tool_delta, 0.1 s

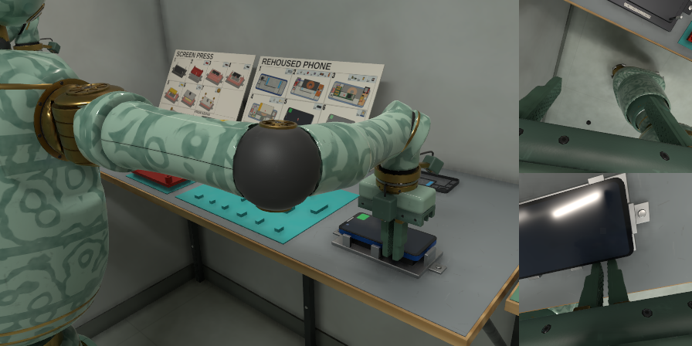R 195 425 655, 0 100 1, 71 0 -70, 8. L -599 251 1197, 0 100 0, 82 0 -57, 110. Base. Camera 463, -3 38 92, 100 7 0

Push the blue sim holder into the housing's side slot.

R498500499500500500501 L500500500 B500500500
